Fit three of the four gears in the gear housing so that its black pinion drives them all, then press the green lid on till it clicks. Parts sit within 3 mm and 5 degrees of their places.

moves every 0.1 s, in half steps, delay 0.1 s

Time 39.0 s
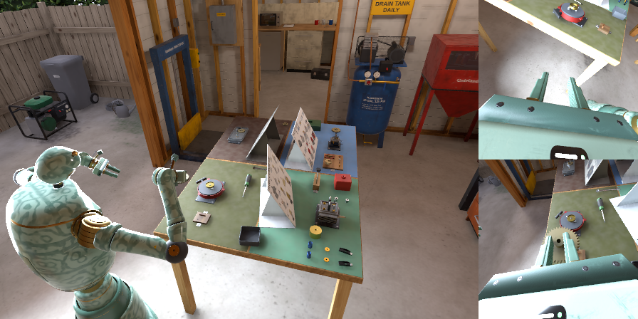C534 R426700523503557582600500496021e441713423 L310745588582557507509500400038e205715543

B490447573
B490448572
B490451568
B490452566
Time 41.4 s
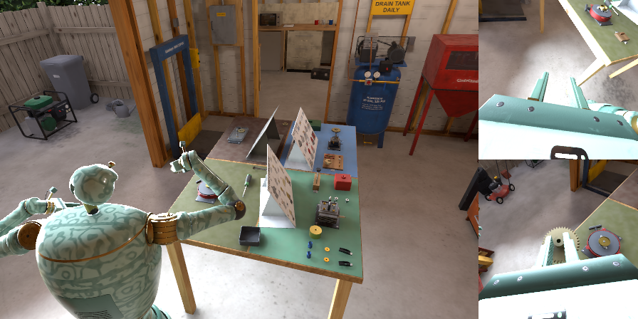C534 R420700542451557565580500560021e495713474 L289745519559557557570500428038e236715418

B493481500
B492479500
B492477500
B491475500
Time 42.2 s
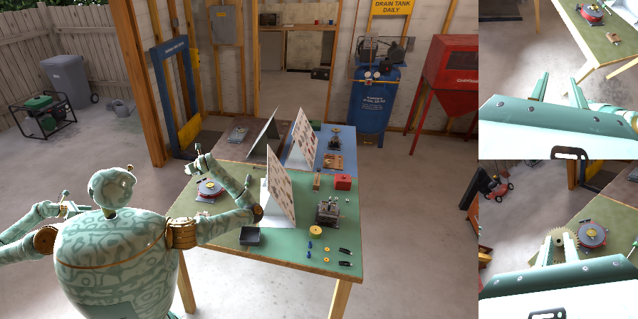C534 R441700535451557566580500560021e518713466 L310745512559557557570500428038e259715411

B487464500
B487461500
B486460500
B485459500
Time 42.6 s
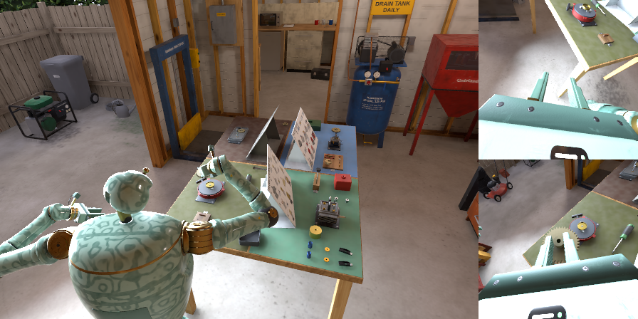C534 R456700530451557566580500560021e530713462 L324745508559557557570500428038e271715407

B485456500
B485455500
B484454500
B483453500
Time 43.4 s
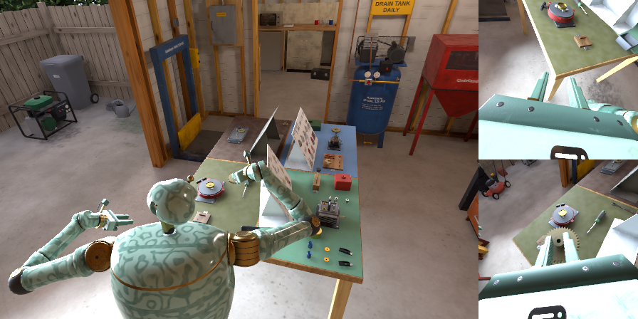C534 R499700516451557566580500560021e576713447 L368745494559557557570500428038e317715392

B482448500
B482448500
B482447499
B481446499
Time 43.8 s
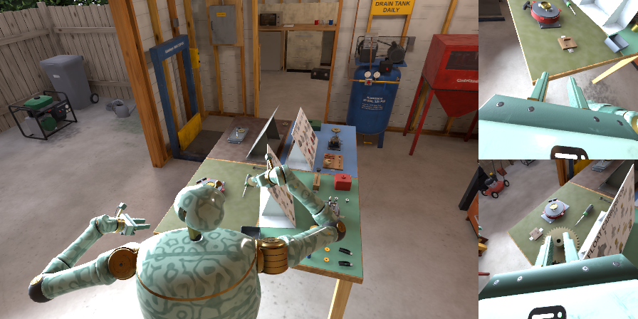C534 R522700508451557566580500560021e599713439 L390745486559557557570500428038e340715384

B481448500
B482447500
B482447500
B481447500
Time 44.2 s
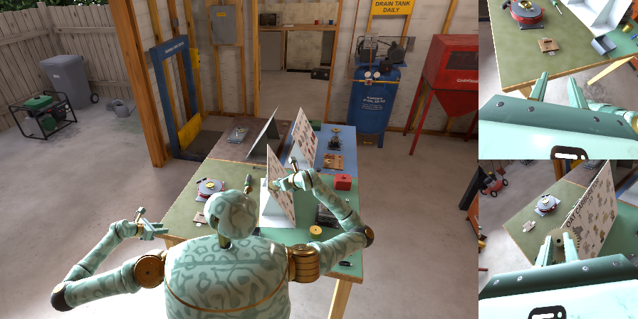C534 R543700501451557566580500560021e617713433 L411745479559557557569500428038e358715379

B482448500
B482448500
B482449500
B482449500
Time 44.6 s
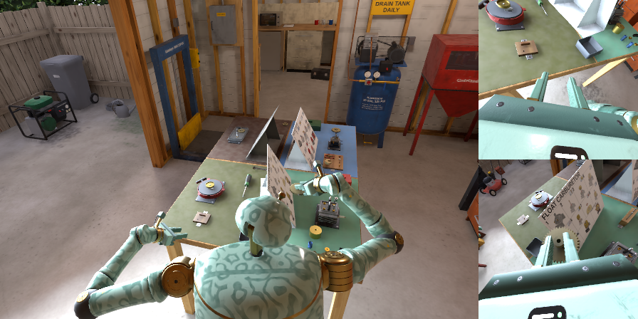C534 R569700493451557566580500560021e646713424 L437745471559557557569500428038e386715369

B483450500
B483452500
B483453500
B484454500
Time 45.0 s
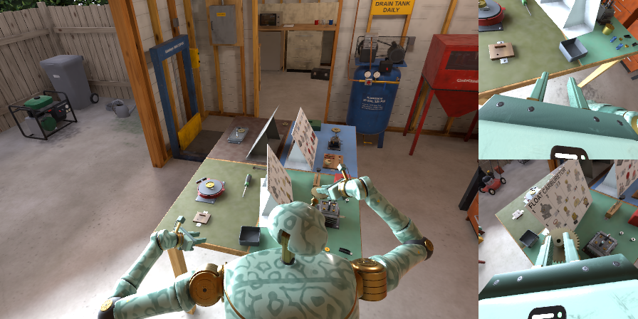C534 R588700487451557566580500560021e662713418 L457745464559557557569500428038e403715364

B485455500
B485457499
B485458499
B486461500
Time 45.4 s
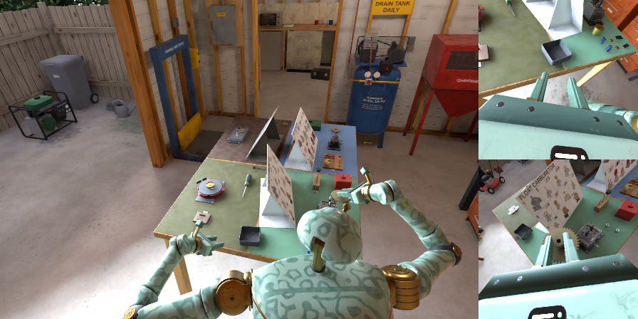C534 R608700480451557566580500560021e682713412 L477745458559557557569500428038e423715357

B487462500
B487464500
B488466500
B489468500
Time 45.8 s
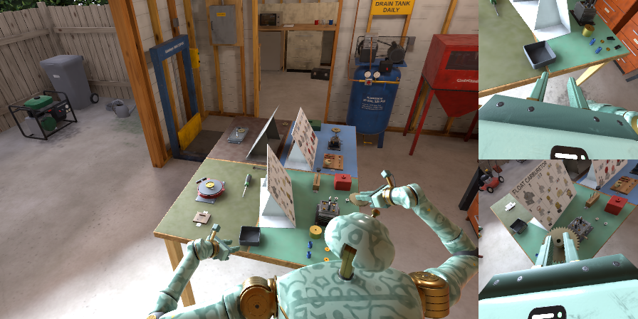C534 R627700474451557566580500560021e702713405 L495745452559557557569500428038e443715350

B490470500
B490472500
B491475500
B492477500
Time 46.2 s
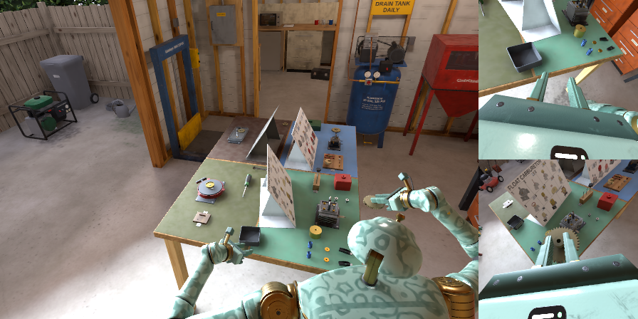C534 R640700469451557566580500560021e715713401 L508745447559557557569500428038e456715346

B493479500
B494482500
B495485500
B495487500
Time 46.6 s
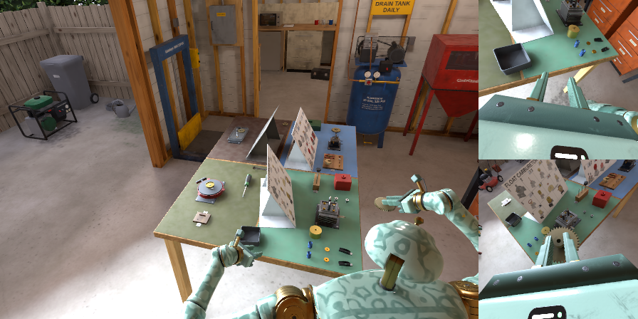C534 R649700467451557566580500560021e723713398 L517745445559557557569500428038e464715344

B496490500
B497492500
B498495500
hold
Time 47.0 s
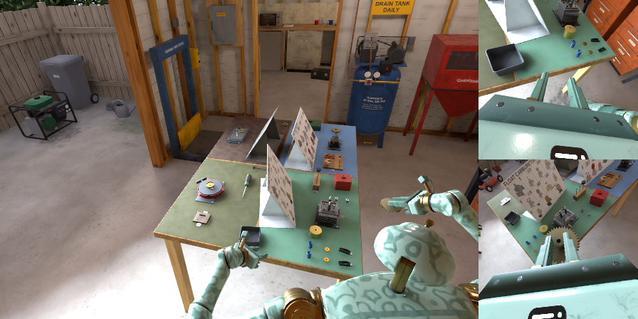C534 R653700465451557566580500560021e727713397 L521745443559557557569500428038e467715342

hold
hold
B500499502
B499495506
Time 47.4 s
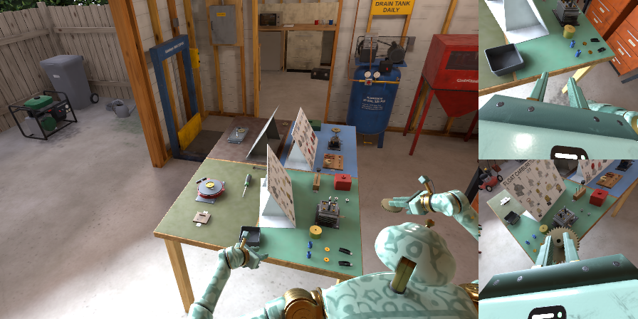C534 R652700465451557566580500560021e727713397 L521745443559557557569500428038e467715342

B498491512
B497488518
B497483524
B496479530
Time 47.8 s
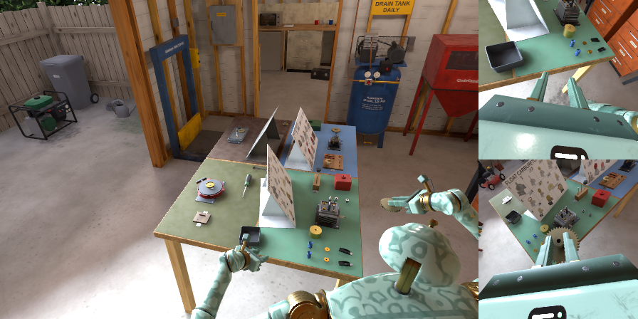C534 R652700466449557564578500562021e728713400 L521745439557557559572500430038e471715337

B495475535
B495472540
B494468545
B494464549
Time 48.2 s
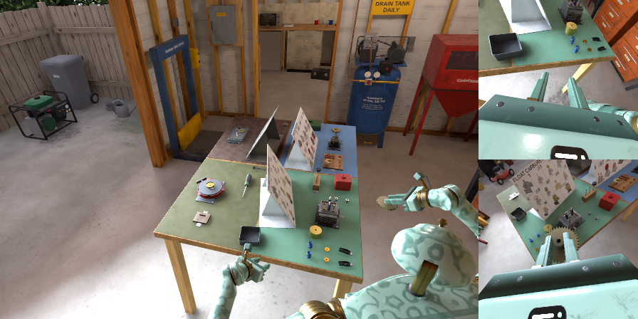C534 R648700469441557557570500571021e732713415 L522745427549557565580500440038e487715317

B494461554
B493459558
B492456562
B492454565
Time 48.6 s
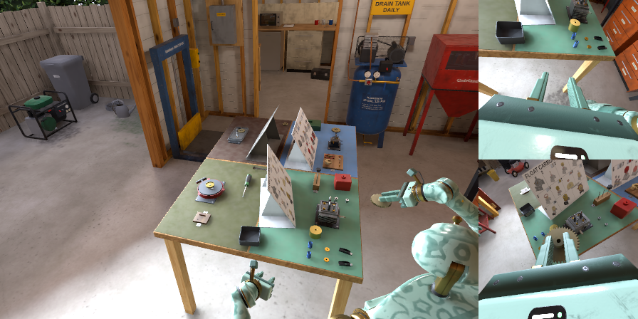C534 R643700473433557547557500582021e735713434 L525745410538557573589500454038e510715294

B492451569
B492449572
B492447574
B492446575
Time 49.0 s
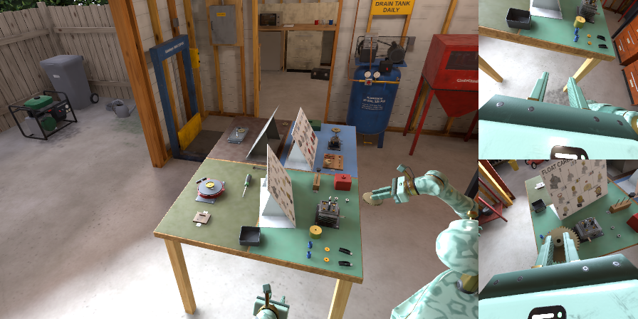C534 R636700476425557533541500591021e734713452 L532745392524557579596500471038e535715278

B492445577
B492445577
B492444578
B492445577
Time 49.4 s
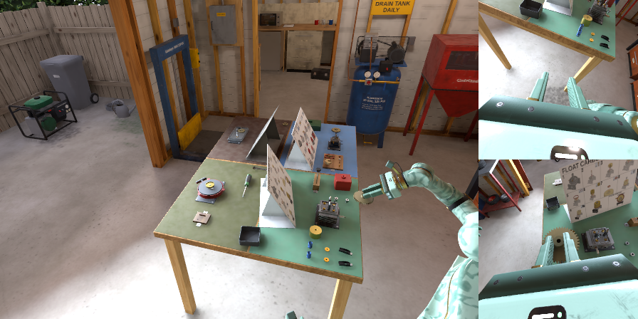C534 R627700477420557515518500598021e728713478 L546745372505557582600500494038e575715262

B491444578
B491445576
B492446575
B492447574
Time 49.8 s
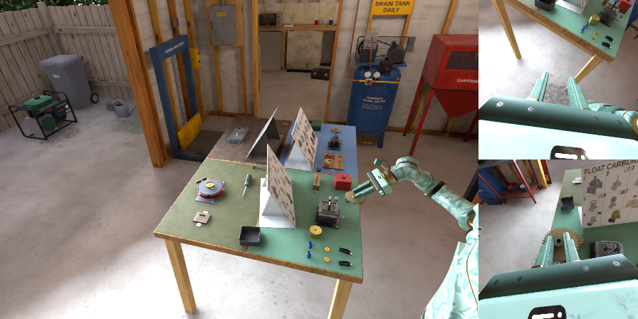C534 R618700477418557493492500600021e713713506 L566745354483557580598500521038e628715255

B492449571
B493451568
B493454566
B493455563
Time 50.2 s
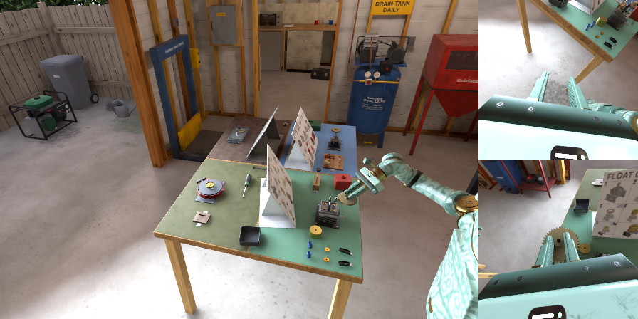C534 R609700475422557476471500596021e696713523 L586745344466557575591500541038e667715260

B493458558
B493461555
B494465550
B494468545
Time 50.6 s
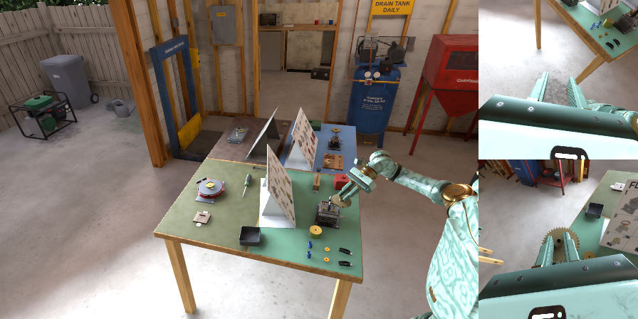C534 R603700472427557463454500589021e681713535 L603745339453557568583500557038e697715270

B494471540
B495474536
B496478531
B497483524
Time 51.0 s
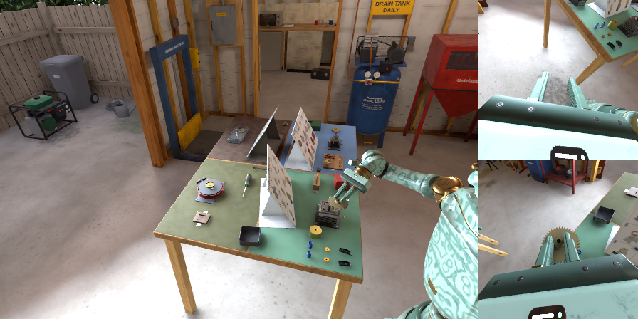C534 R600700470432557455445500584021e672713539 L614745337447557562576500565038e711715277

B497487519
B498491513
B499495507
hold
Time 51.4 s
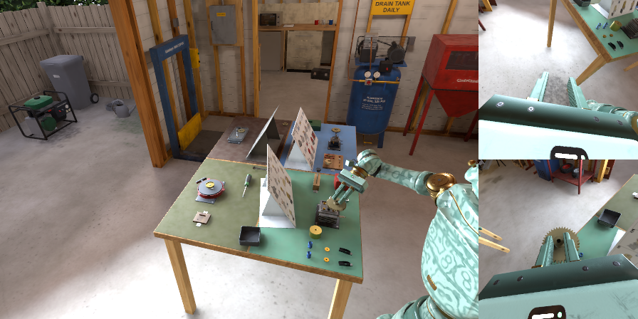C534 R598700468434557451440500580021e666713542 L621745336443557559572500570038e722715283

B500498500
B499496499
B498494500
B497492500
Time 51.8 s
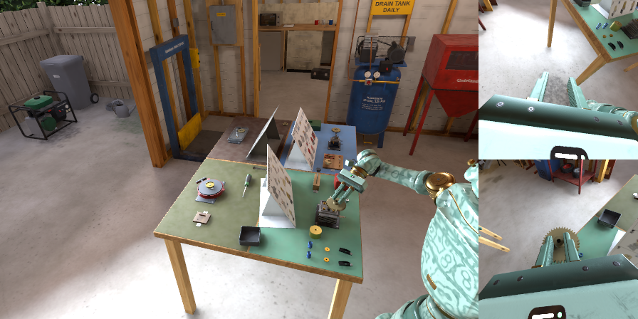C534 R598700468435558451440500580021e666713543 L621745337443557559572500570038e722715284

B497490499
B496488499
B495486500
B495484500
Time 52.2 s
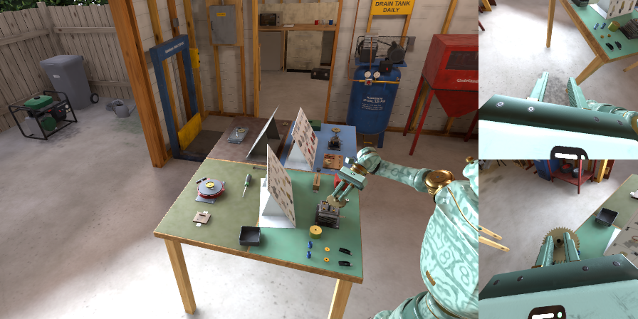C534 R600700474435557451440500580021e668713549 L622745342443557559572500570038e724715290

B494482499
B493480499
B493478499
B493476499
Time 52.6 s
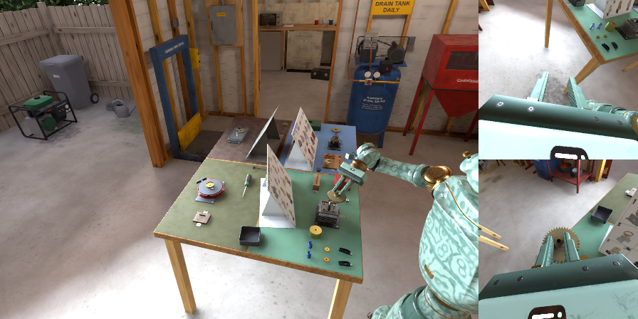C534 R602700482434557451440500580021e671713558 L625745351443557559572500570038e726715299

B492474499
B491472499
B490470499
B490468499
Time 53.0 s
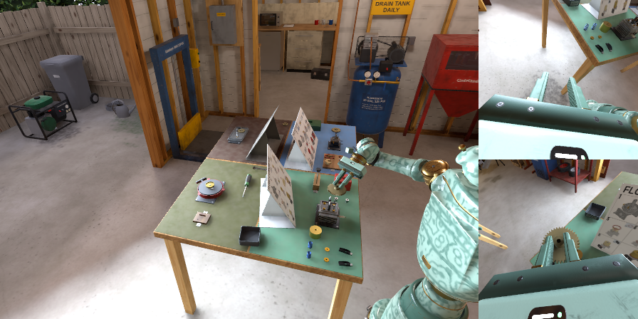C534 R605700493434557451440500580021e674713567 L627745361443557559572500569038e728715308

B490467499
B489465499
B488464499
B487462499
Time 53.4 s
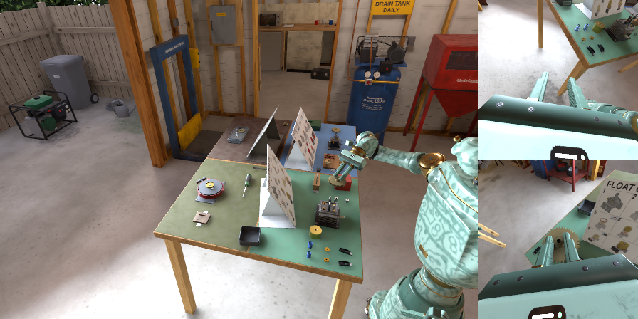C534 R610700508434557451441500580021e679713582 L631745376443557559572500569038e732715322

B487460499
B487460498
B486457498
B486456499
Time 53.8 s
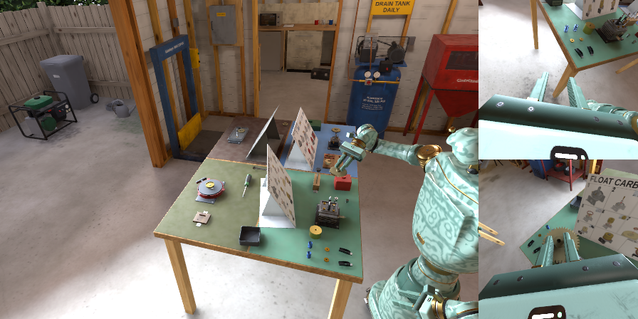C534 R616700526434557452441500581021e685713599 L637745394444557559573500569038e737715340

B486455499
B486455498
B485453498
B484451498
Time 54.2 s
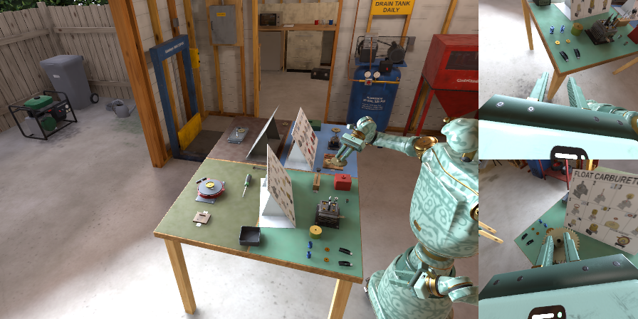C534 R622700546434557452441500581021e691713619 L642745414444557560573500568038e742715359

B484451498
B484450498
B483449498
B483449499
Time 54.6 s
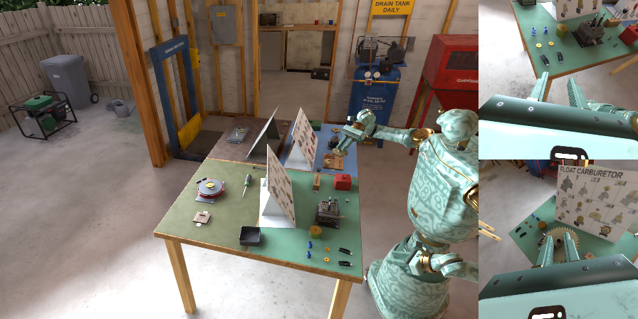C534 R630700571433557452442500581021e701713647 L650745439444557560573500568038e750715387

B483447499
B483447498
B483446498
B483447498
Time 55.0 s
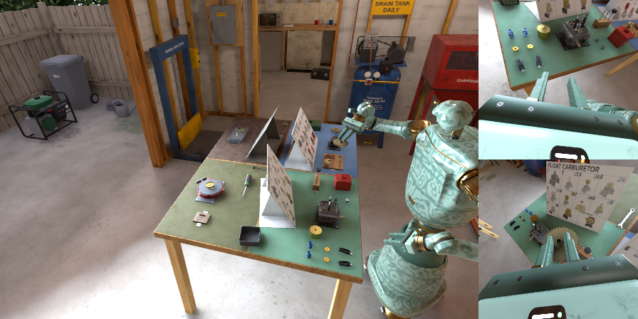C534 R637700592433557453442500582021e707713665 L656745460444557560574500568038e756715404

B482446498
B482445498
B483446498
B483445498
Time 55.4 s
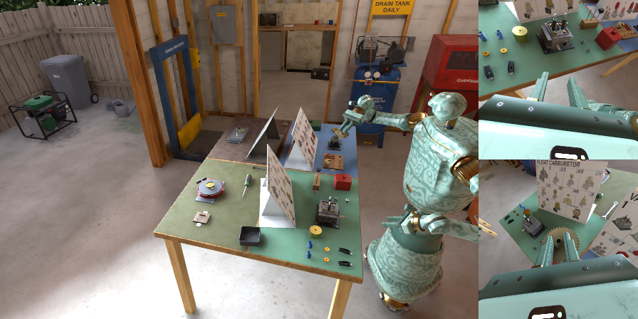C534 R647700620433557453443500582021e718713694 L665745487445557561574500567038e764715434

B482445498
B482445498
B482445498
B483446498
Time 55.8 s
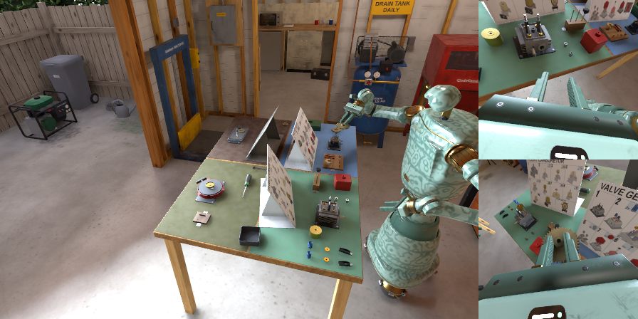C534 R654700641433557453443500582021e725713713 L671745509445557561574500567038e770715452

B483446498
B483446498
B483447498
B483447499
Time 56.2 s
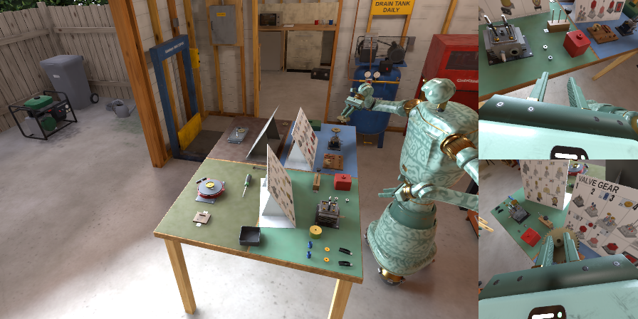C534 R663700669432557454444500583021e736713743 L680745536446557561575500566038e779715481

B483448499
B483449498
B484450498
B484450498
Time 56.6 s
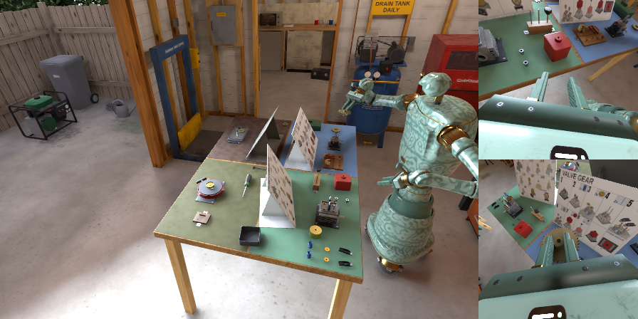C534 R672700692432557454444500583021e744713765 L687745559446557562575500566038e786715504

B484451498
B485452498
B485454499
B485455499
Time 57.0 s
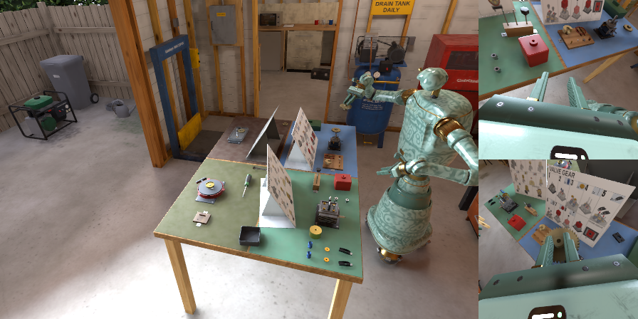C534 R679700714432557455445500583021e752713786 L695745581446557562576500565038e793715525

B486455498
B486457498
B486458499
B487459499
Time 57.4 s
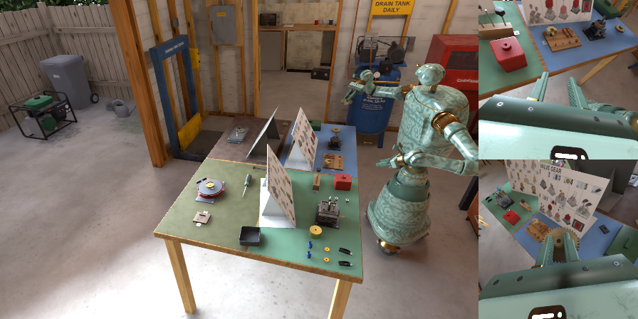C534 R686700731432557455445500583021e758713801 L700745598446557562576500565038e798715539

B488462498
B488463498
B489464499
B489465499
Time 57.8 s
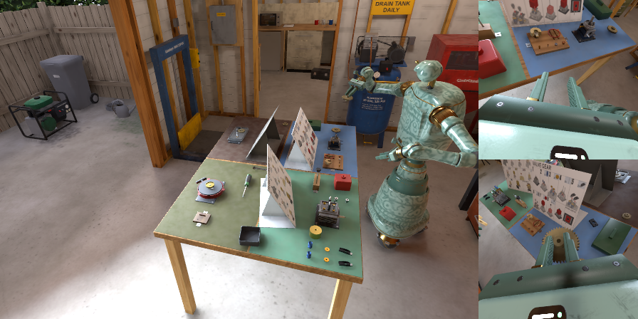C534 R693700750431557455445500584021e766713822 L707745618447557562576500565038e805715560

B489468499
B490470499
B491471499
B492473499
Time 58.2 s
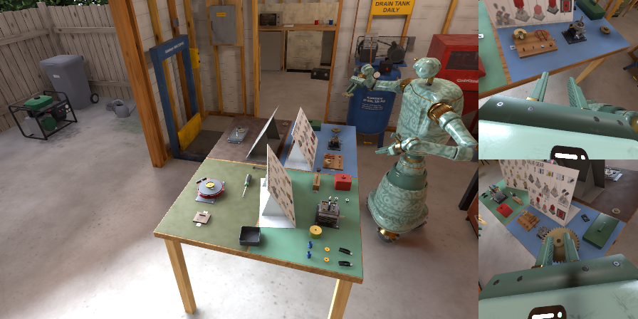C534 R698700763431557455446500584021e771713832 L711745630447557562576500565038e808715570

B492475499
B492477499
B493478499
B494481500
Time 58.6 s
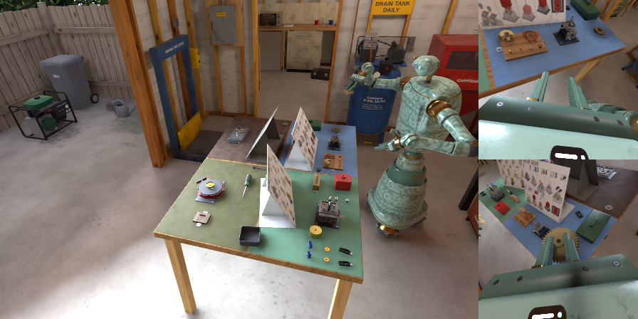C534 R703700776431557456446500584021e776713846 L716745643447557563577500564038e813715584

B494483500
B495485499
B496487499
B497488500
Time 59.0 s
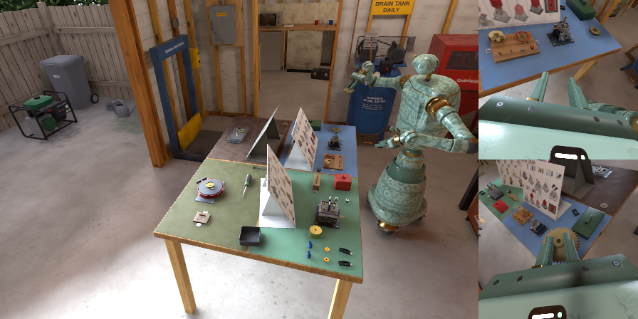C534 R705700783431557456446500584021e779713853 L718745650447557563577500564038e815715590

B497490500
B498493500
B498496500
B499498500
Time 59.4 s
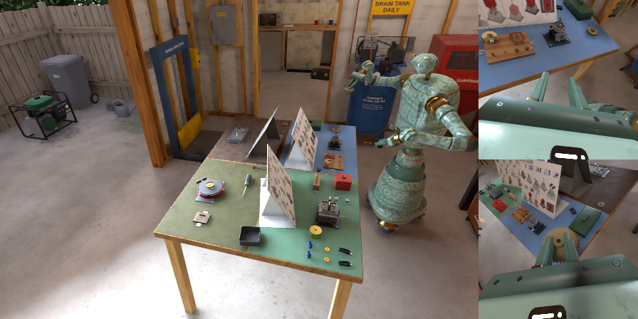C534 R707700787431557456446500584021e780713856 L720745654447557563577500564038e816715593

B500498500
B500496503
B499493508
B498488514
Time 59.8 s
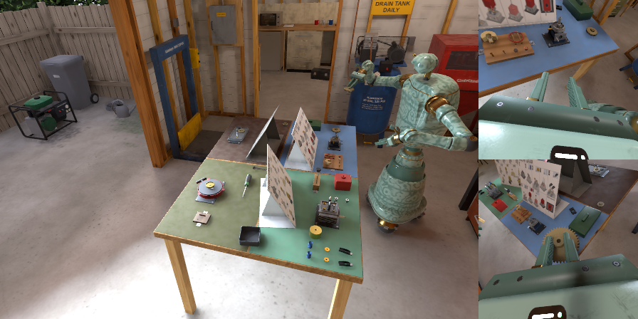C534 R707700787431557456446500584021e780713857 L720745654447557563576500564038e817715594

B498484519
B498480523
B498475528
B497471533
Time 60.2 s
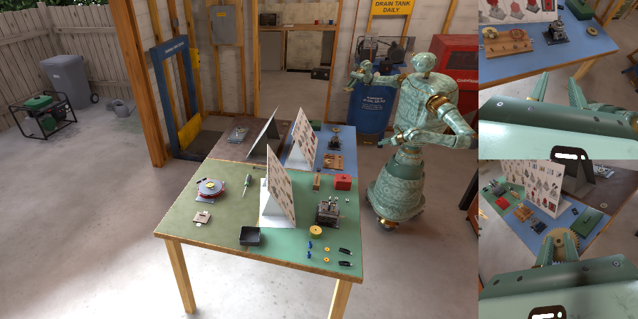C534 R704700787434557451440500580021e771713862 L726745655443557559572500569038e829715603

B496467537
B496463541
B497460545
B497457548
